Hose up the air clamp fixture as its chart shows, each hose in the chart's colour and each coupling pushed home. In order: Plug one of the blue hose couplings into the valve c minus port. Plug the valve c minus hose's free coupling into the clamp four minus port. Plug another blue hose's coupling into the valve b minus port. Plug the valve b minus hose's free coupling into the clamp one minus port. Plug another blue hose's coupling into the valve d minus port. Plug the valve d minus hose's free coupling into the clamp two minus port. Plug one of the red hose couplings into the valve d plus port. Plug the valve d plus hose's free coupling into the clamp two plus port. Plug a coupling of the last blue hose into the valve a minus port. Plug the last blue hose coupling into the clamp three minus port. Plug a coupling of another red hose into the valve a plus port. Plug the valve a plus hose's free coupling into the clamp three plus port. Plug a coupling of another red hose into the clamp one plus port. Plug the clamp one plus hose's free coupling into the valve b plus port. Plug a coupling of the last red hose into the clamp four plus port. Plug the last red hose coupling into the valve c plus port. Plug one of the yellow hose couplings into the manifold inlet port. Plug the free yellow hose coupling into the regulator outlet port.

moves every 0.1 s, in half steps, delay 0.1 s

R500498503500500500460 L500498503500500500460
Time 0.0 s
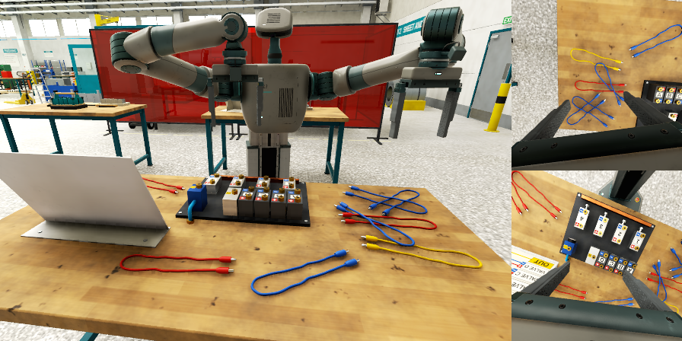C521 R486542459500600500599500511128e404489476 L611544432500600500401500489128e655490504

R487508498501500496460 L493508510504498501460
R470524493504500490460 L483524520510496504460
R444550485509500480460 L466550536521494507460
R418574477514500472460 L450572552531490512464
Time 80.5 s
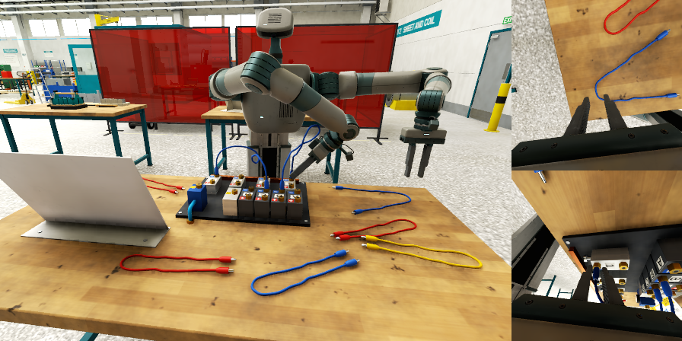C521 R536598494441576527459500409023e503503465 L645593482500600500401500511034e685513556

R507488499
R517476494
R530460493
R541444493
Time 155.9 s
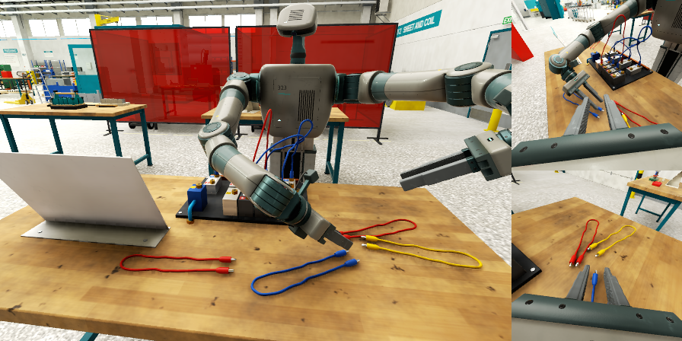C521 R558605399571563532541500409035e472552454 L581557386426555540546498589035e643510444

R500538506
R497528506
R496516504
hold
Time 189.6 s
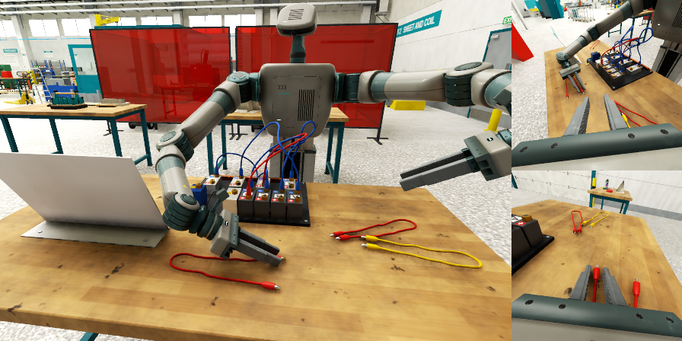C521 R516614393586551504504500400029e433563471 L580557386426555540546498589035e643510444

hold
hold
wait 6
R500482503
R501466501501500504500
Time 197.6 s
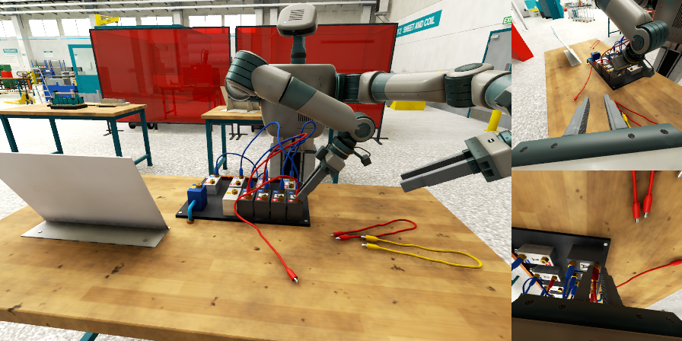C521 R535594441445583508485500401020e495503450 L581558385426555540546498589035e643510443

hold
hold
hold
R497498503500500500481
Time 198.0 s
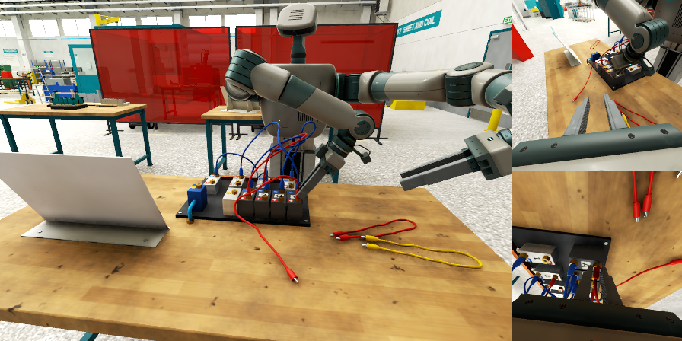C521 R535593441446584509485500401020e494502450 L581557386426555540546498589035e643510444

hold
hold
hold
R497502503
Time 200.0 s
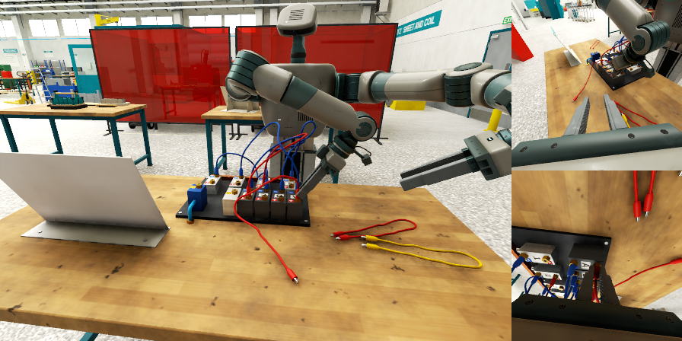C521 R535593441444582509485500401014e496503450 L581557386426555540546498589035e643510443

R499506501
R499498501500500494510
R499496501500500494509
R499492501
R508480503
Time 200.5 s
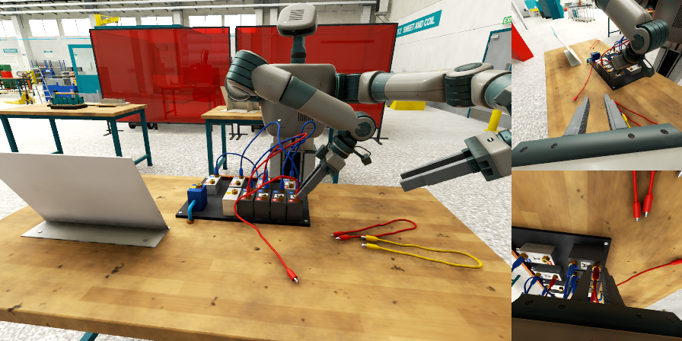C521 R535593441445583509485501401023e495503450 L581558386426555540546498589035e643510443

R518464502
R533442499
R545424495497500500500
R552412493493502496500e539448517
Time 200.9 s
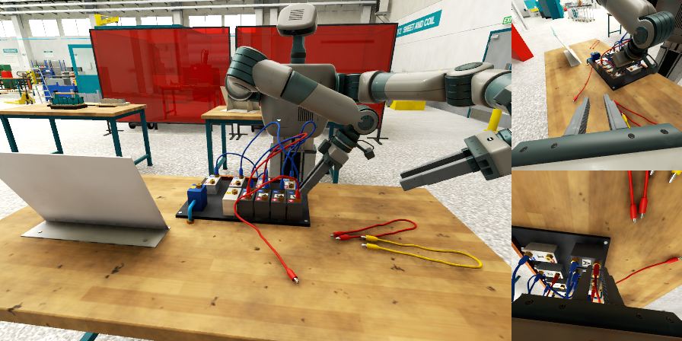C521 R538588441446584509485501401023e496500451 L581557386426555540546498589035e643510444

R555404491486504491512
R544398482476510484500
R529396469466516477500
R505402445458520471500
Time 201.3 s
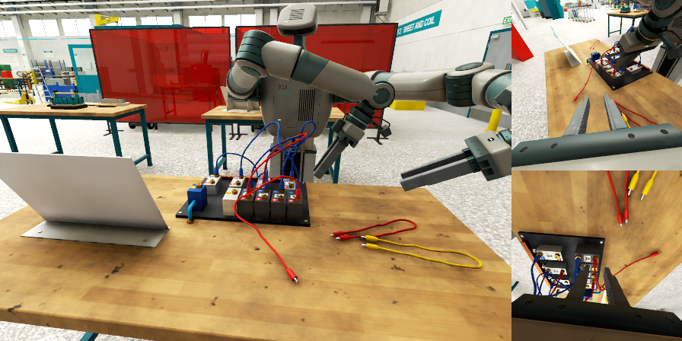C521 R547572438450586504482494402035e501489454 L581557386426555540546498589035e643510444

R482416422456522467500
R461440398456522464500
R447462381458524460500
R442484372459524459500
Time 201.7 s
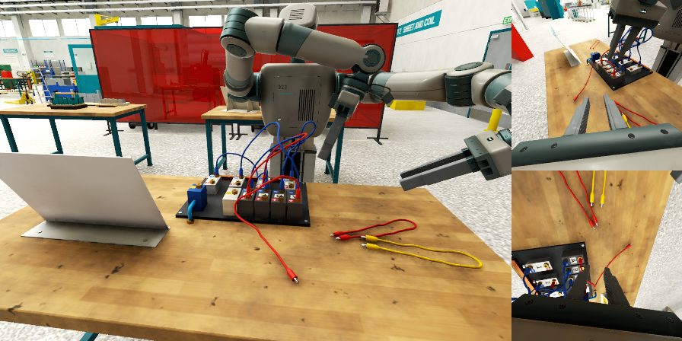C521 R546557426466593487467475409035e488477457 L580557386426555540546498589035e643510443

R440502371461524457500
R444528381462524456500
R449552394465524453500
R457584411466522452500e393582493
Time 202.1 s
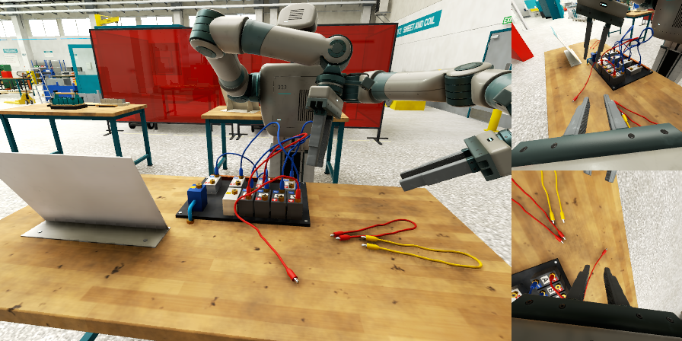C521 R536557404486594468447465423035e468479457 L580557386426555540546498589035e643510444

R462608422469522449500e397600495
R468624433471520447500
R469630438474520445500
R471626445475518443500
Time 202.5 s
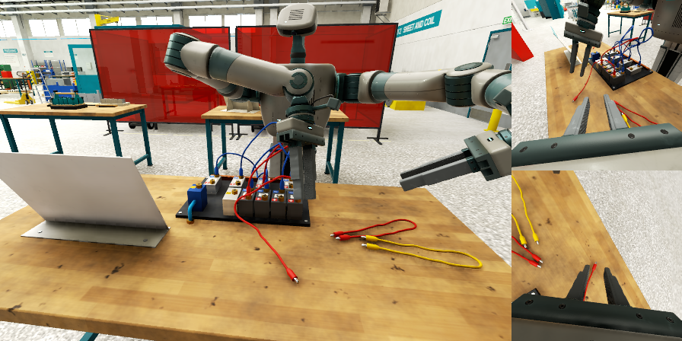C521 R529573388507587451427471438035e450494457 L581557386426555540546498589035e643510444

R474618450478518443500
R481598463482514448500
R486578477485510456500e445626529
R492558489489508469500
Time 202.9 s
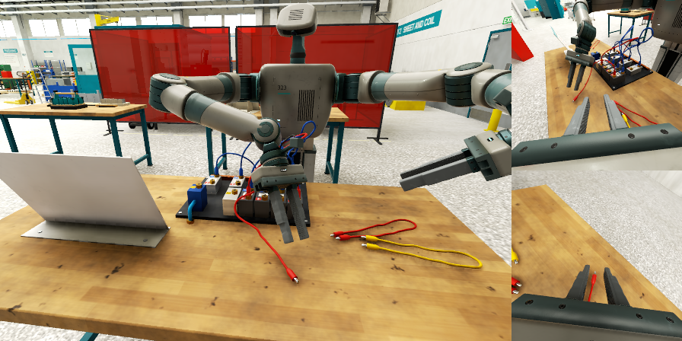C521 R525593379527575439415489449035e434520460 L580557386426555540546498589035e643510444

R496544499493504482500
R499530501
R499520501499500496500
hold
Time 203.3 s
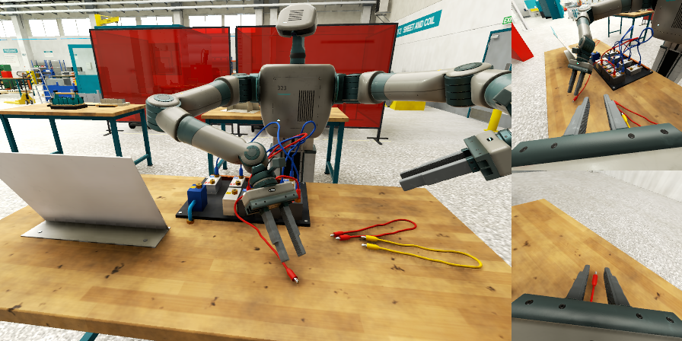C521 R524602377535567435412499452035e429533463 L580557386426555540546498589035e643510444

R500504503
hold
R500500503
hold
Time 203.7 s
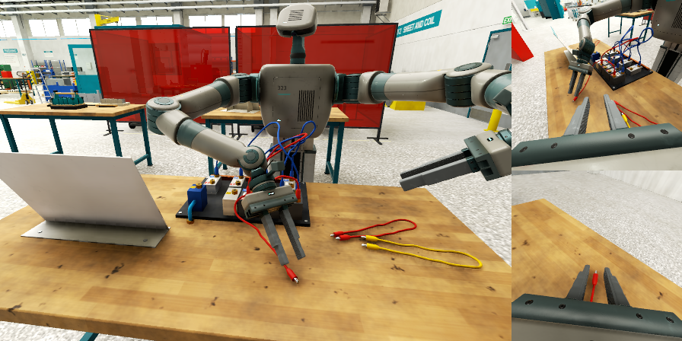C521 R524604377536567435412500452035e429534463 L580557386426555540546498589035e643510444

hold
R499512504500502500500
R499526504
R499540504500504500500
R499544501e516534499
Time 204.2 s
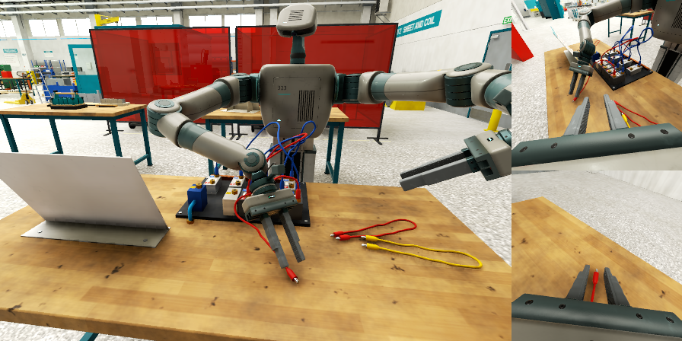C521 R524607377535567435412500453035e430536463 L580557386426555540546498589035e643510444

R500540503
R499528501
R499518504
hold
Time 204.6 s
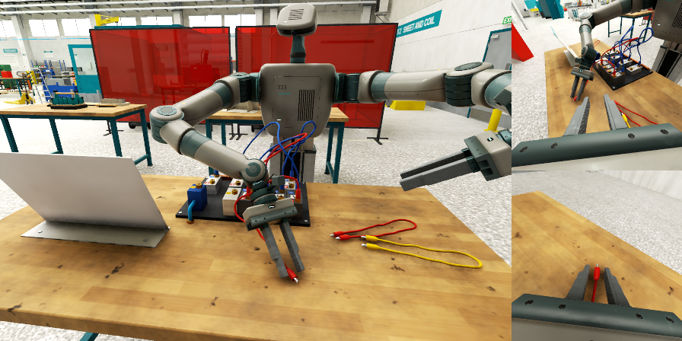C521 R524613377534567434411500454035e431541464 L580557386426555540546498589035e643510444

hold
R500498503500500500466
hold
hold
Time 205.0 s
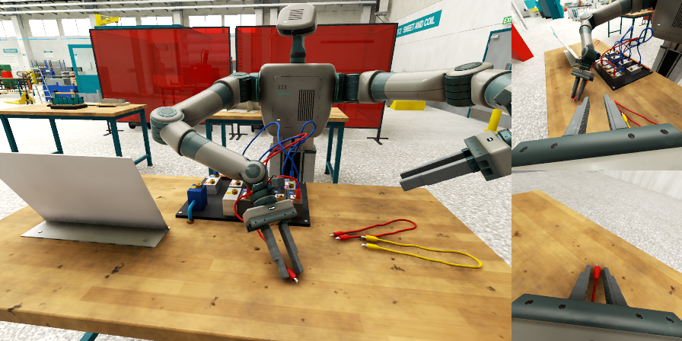C521 R524614377534567434411500454016e431542464 L580557386426555540546498589035e643510444

hold
hold
hold
hold
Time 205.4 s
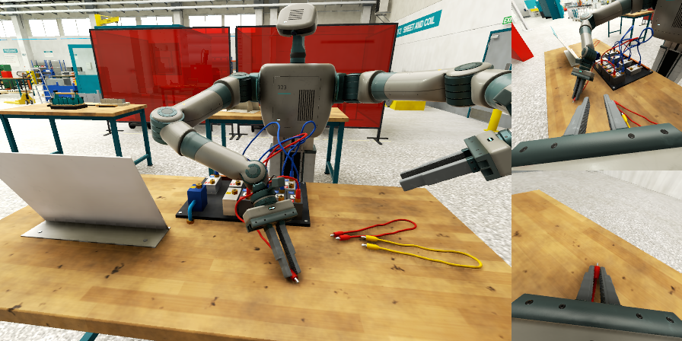C521 R524614377534567434411500454014e431542464 L581557386426555540546498589035e643510444

R497484503
R497466503503502497500
R494440508507504493500e490454496
R490418515514508486500e482436498
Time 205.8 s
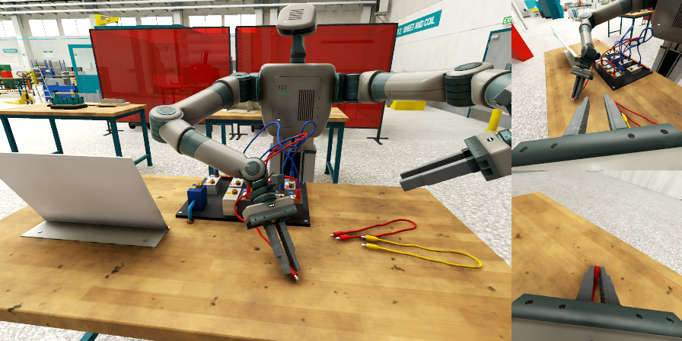C521 R523611378534567434411501454014e430541464 L580557386426555540546498589035e643510444

R480398531524514479500e466422508
R469384545534518472500e450416521
R460374559538520468500e442408532 Le486506494
R454370568541522468500
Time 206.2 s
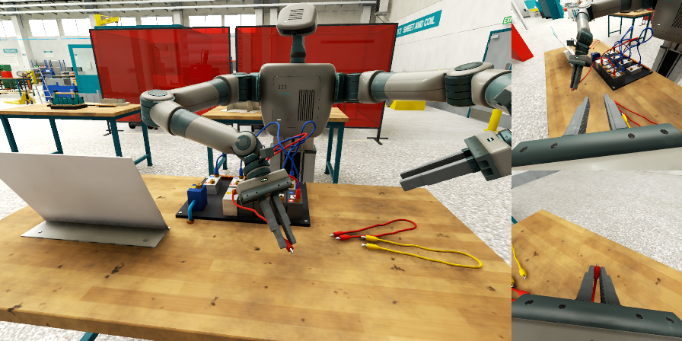C521 R520594382538571441409519464014e425529466 L581557386426555540546498589035e643510444

R451368573544524468500
R448374579546524469500
R440386587547524471500
R430398597547526474500e434448567
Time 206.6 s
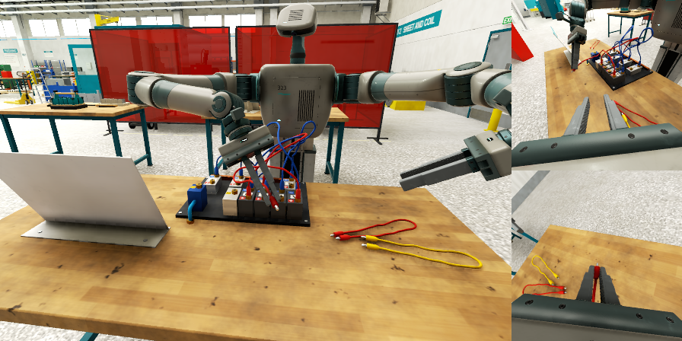C521 R511572395544577454411543485014e413515474 L580557386426555540546498589035e643510444

R421406603548526475500
R419412608550526476500
R417420612550526479500
R421430617551528481500
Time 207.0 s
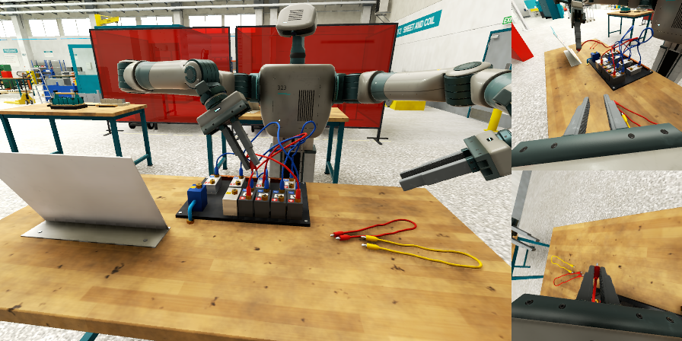C521 R498556412550580468418556513014e401507487 L580557386426555540546498589035e643510444

R425446627551528483500
R431462635551528483500
R437478644551528486500e450498592
R442492647551528489500
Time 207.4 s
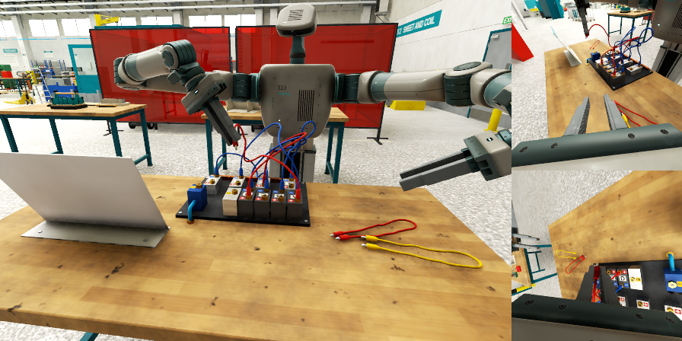C521 R486547433555582482429556542014e390504503 L580557386426555540546498589035e643510444

R456514647554528492500
R472536645555528493500
R486562640555528496500
R496580633554526498500
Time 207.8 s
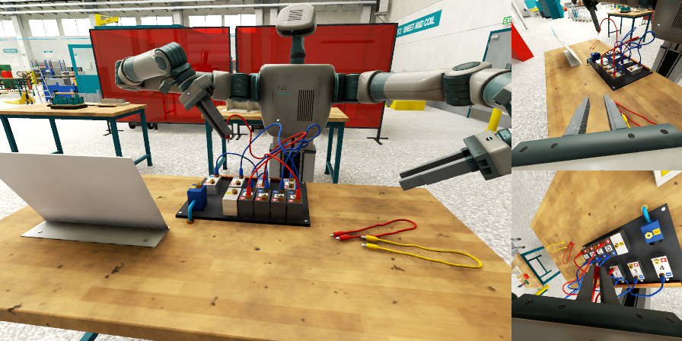C521 R479550458557582497442543569014e382506519 L580557386426555540546498589035e643510443

R500598620554526498500
R502606605554526500500e488534528
R501610578549526502500
R501606552544522505500
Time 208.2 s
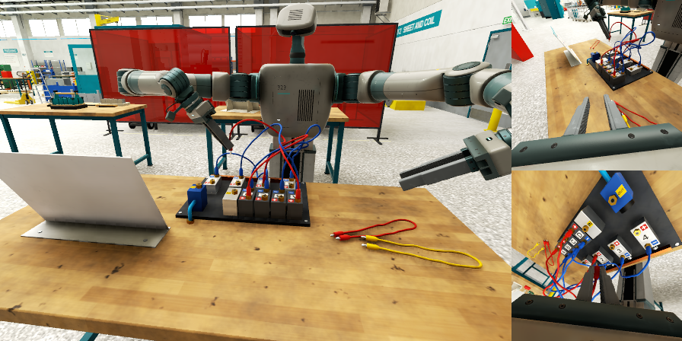C521 R478567478559579514455518587014e379513528 L580557386426555540546498589035e643510443

R498600530530516504500
R500590514520510503500
R503576509
R510560507
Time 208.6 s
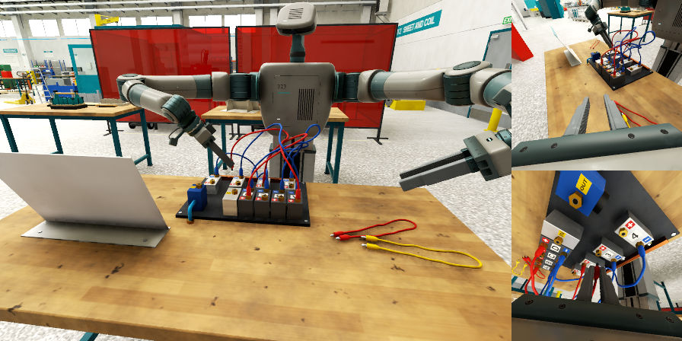C521 R478584482560577523463501593014e379518527 L580558386426555540546498589035e643510443

R518540510
R525522512
R525510512
R521502510
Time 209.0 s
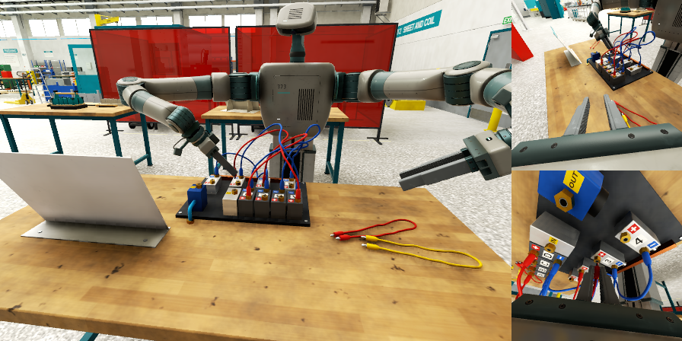C521 R481591484560577523463500593014e380521525 L580557386426555540546498589035e643510443

R513500507
hold
hold
hold
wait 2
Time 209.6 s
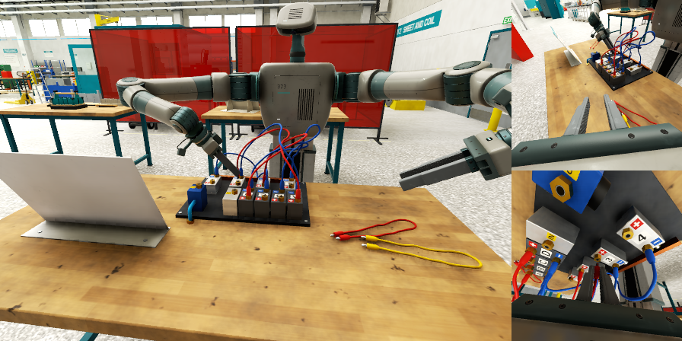C521 R483592485560577523463500593014e380522524 L580557386426555540546498589035e643510443

R503498500
hold
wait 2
R501504501
R503508503
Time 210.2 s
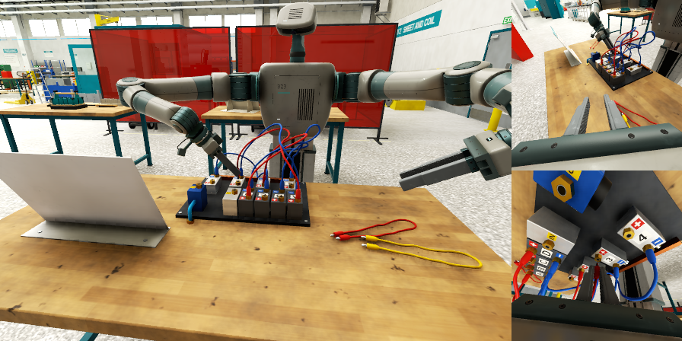C521 R484592484560577523463500593014e380522523 L580557386426555540546498589035e643510443

R503514503500500503500e504496484
R501516501
R501516501
R501512501
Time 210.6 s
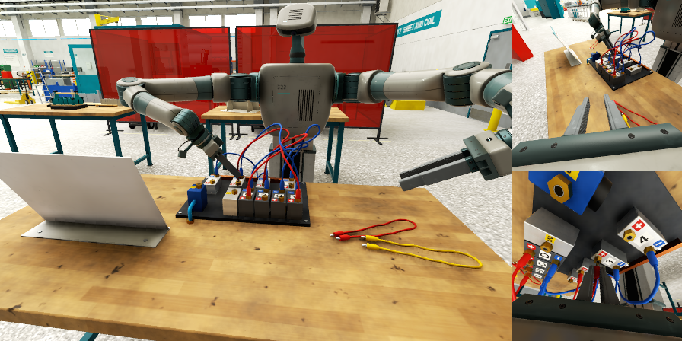C521 R484594484559577523463500593014e381522522 L580558386426555540546498589035e643510443

R501510501
hold
hold
hold
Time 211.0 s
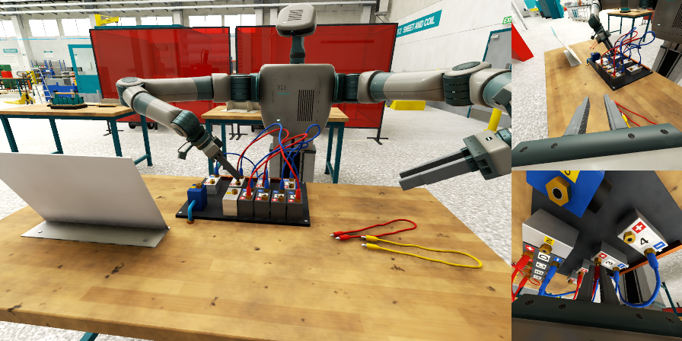C521 R483595484559578523463500593014e381522522 L580557386426555540546498589035e643510443

hold
hold
R504508501
R504512501
R504520501
